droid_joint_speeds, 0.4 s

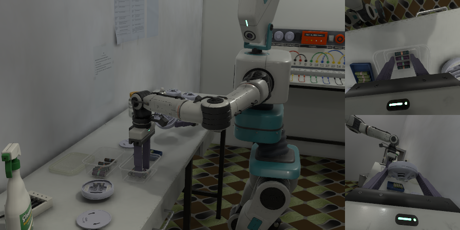R joints 26 33 -62 112 -12 6 -139, 414 108 123, 36 92 14, 91 -38 17, 102. L joints 77 74 -81 104 86 -87 25, 425 404 25, 1 0 -100, 8 100 0, 58. Torso joints 368. Base. Camera 0 1657 648, 23 -92 -30, -97 -25 2

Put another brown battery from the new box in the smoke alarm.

[0.00, 0.00, 0.00, 0.00, 0.00, 0.00, 0.00, 0.28, 0.21, -0.04, 0.05, -0.03, 0.11, -0.24, -0.14, 0.55, 0.000, 0.000, 0.000, 0.000]
